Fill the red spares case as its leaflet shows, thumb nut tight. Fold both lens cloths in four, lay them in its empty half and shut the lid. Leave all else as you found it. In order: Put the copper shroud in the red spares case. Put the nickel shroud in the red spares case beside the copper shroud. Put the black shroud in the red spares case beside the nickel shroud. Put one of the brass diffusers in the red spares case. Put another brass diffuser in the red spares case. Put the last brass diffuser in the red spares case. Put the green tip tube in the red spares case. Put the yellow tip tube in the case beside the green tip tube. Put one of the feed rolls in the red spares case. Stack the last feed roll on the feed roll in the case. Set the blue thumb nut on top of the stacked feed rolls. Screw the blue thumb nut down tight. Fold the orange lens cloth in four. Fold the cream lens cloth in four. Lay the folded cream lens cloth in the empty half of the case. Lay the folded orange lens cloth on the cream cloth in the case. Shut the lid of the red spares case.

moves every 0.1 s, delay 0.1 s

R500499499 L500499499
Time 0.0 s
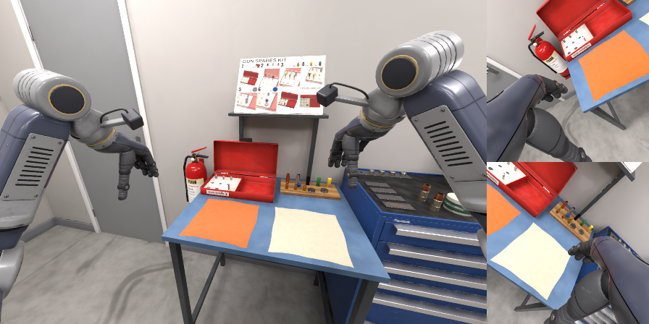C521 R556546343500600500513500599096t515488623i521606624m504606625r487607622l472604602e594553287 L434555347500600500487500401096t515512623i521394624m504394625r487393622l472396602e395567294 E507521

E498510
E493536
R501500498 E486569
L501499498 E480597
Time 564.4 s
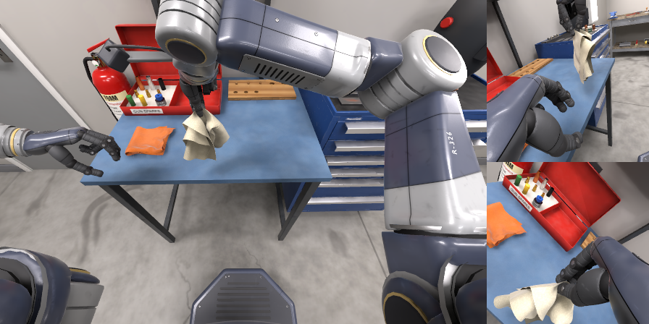C552 R471565335498600508472492596000t514537625i523547625m505547624r490543556l478542551e558534309 L414589312559579484434536434039t515480625i524426625m506426626r490460566l478461560e374577231 E500552

L508502501494489490500e509524491
L507503501494490490500e510524492
L508503500494490490500e512526492
L508503500494490490500e512524490
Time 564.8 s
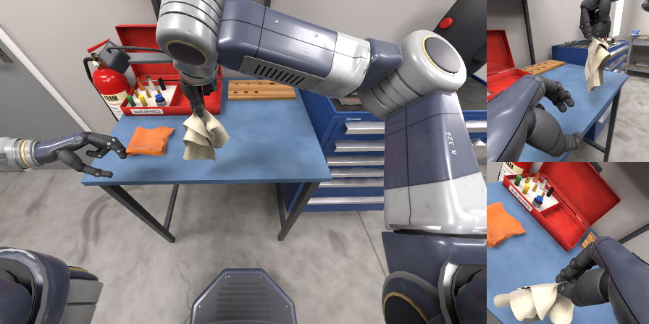C552 R471565335498600508472492596000t514537625i523547625m505547624r490543556l478542551e558534309 L417591313573568488452538421039t515480625i524426625m506426626r490460566l478461560e377587227 E500552

L508503501494490490500t500497500i500504500m500504500e513522490
L511504502495490491500t500495499i500501500m500503499
L513504503495490491500t501487497i500505499m500506498r500500498l500500498
L514505503494490491500t500497500i500501500m500502500r499500500l501500500
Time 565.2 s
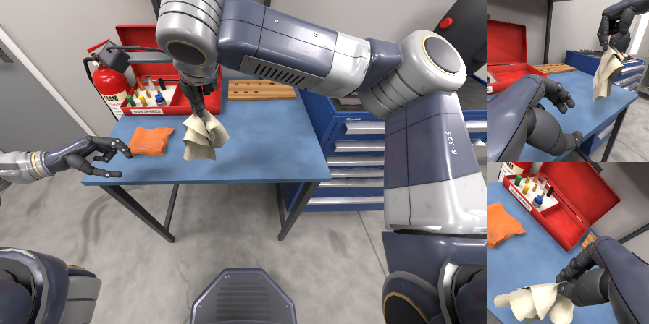C552 R471565335498600508472492596000t514537625i523547625m505547624r490543556l478542551e558534309 L421592315583555494470536412035t515478624i524428625m506428625r490460566l478461560e383597223 E500552

L514505503494490491500t501493499i500504500m500504500r500500498l501500498
L514506502495491491500t500506502i500500501m500499501r500500501l500500501
L514505502495491491500
L514504502495491492500t499506501i500499500e533538502
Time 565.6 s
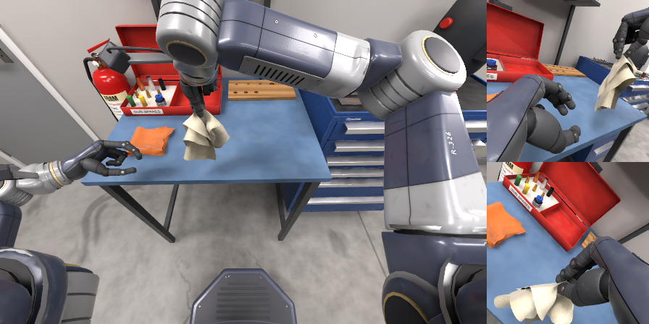C552 R471565335498600508472492596000t514537625i523547625m505547624r490543556l478542551e558534309 L427594317590543503488531406025t516471624i524431625m506432625r490460565l479461559e389603218 E500552

L513504502495492493500e550554514
L512505503495492492500e557550519
L513506503495491492500e559540519
L514506502494491491500e561532519
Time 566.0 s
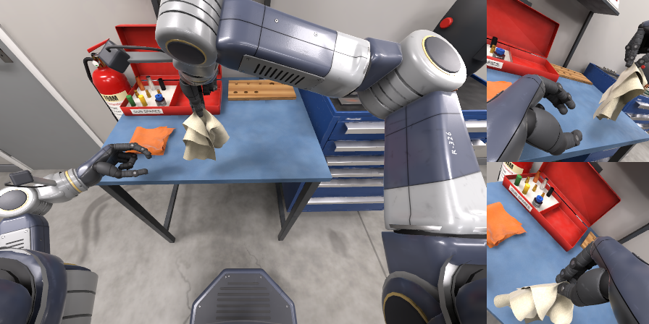C552 R471565336498600508472492596000t514537625i523547625m505547624r490543556l478542551e557534309 L433596318594531512504524403032t515477625i524430625m506430625r490460566l478461560e408622221 E500552

L515505502494491491500e561524520
L515505503494491491500e561517520
L515505503494490491500e560511519
L515505503494491492500
